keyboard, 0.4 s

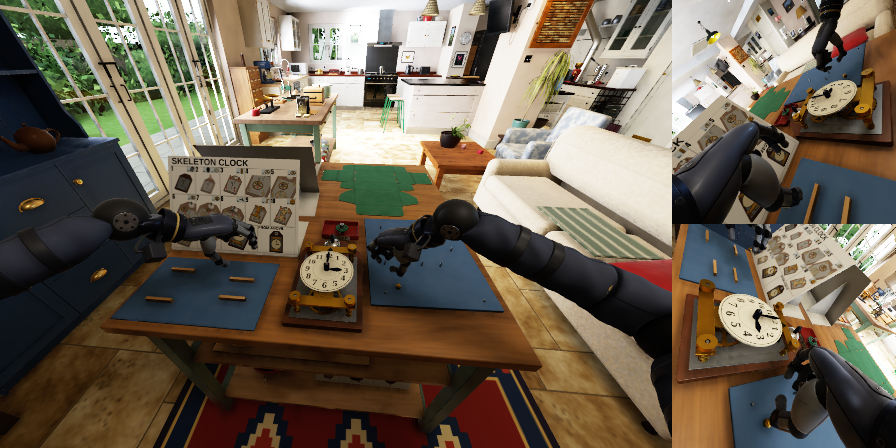R 126 425 387, 0 100 0, -69 -1 72, 13, tips 18 27 107, 18 68 108, 7 43 74, -10 41 66, -22 39 59. L -239 384 397, 20 97 16, -74 26 -62, 60, tips 15 -9 124, 24 -84 125, 6 -84 125, -10 -40 66, -22 -39 59. Base. Camera 513, 0 60 80, 100 0 0

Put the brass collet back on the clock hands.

R> d40 f51 s1 e24 L> x1
